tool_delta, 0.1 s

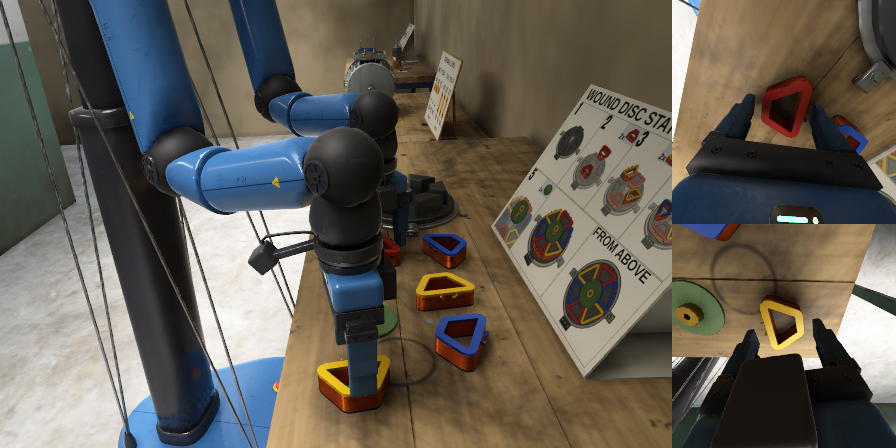R 0 367 449, 0 100 0, 16 0 -99, 78. L 50 390 779, 0 100 0, 94 0 35, 78. Base. Camera 420, -2 41 91, 100 6 0

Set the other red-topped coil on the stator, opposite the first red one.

R500500500 L500500511500500500468 B500500500
